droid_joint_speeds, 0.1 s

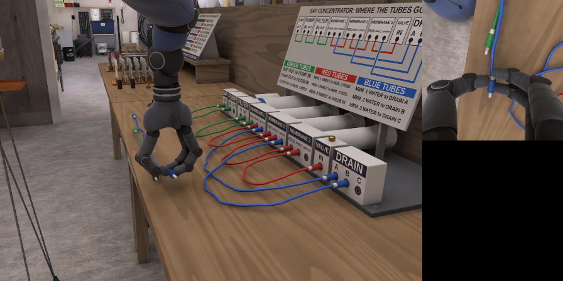R joints 82 89 -110 125 -67 -16 125, 427 -561 38, 0 0 -100, 100 -5 0, 3, tips 0 -15 157, 15 8 161, -15 13 159. Torso joints 833. Base. Camera 63 -1278 391, 53 79 -32, 83 -56 0

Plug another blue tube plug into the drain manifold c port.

[0.08, 0.06, 0.13, -0.10, -0.15, 0.15, -0.12, 1.00, 0.000, 0.000, 0.000, 0.000, 0.000, 0.000, 0.000, 0.000, 0.000, 0.001, 0.000, 0.000, 0.00]
